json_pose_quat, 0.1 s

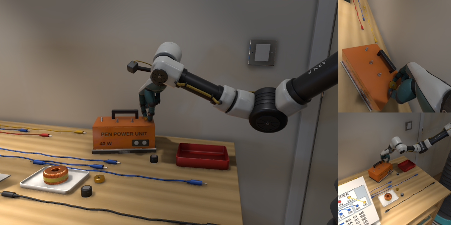R 496 -560 927, -1 0 -100, 47 -88 0, 9, tips 15 30 124, 15 65 125, 6 44 65, -10 40 58, -22 41 52. Base. Camera 454 262 1138, -4 -97 -23, -100 3 3
{"arm": {"position": [0.496, -0.560, 0.927], "rotation": [0.001, 0.970, 0.244, -0.004], "gripper": 0.009, "thumb": [0.015, 0.030, 0.124], "index": [0.015, 0.065, 0.125], "middle": [0.006, 0.044, 0.065], "ring": [-0.010, 0.040, 0.058], "little": [-0.022, 0.041, 0.052]}, "base": [0.000, 0.000, 0.000]}

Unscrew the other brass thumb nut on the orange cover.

{"arm": {"position": [0.495, -0.560, 0.927], "rotation": [-0.001, 0.875, 0.484, 0.000], "gripper": 0.000, "thumb": [0.016, 0.046, 0.119], "index": [0.018, 0.049, 0.119], "middle": [0.006, 0.044, 0.064], "ring": [-0.010, 0.041, 0.057], "little": [-0.021, 0.041, 0.051]}}
